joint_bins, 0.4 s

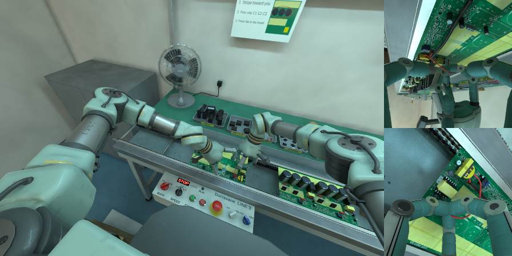R joints 85 5 -116 52 -86 88 92, 545 -12 91, -28 8 -96, -19 97 13, 0, tips 0 -3 134, 5 5 134, -5 5 134. L joints 87 36 -115 110 -133 33 142, 509 59 136, 30 -60 -74, 60 72 -34, 54, tips 0 36 137, 30 -18 137, -30 -18 137. Torso joints 370. Base. Head 22 42. Camera 104 76 684, 68 26 -68, 38 -93 3

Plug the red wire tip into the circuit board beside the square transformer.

128 128 128 129 128 127 130 67 128 128 128 128 128 128 128 128 128 128 128 128 128 128 128 128 98 128 128 128 128 128 128 128 128 128 128 128 128 128 128 128
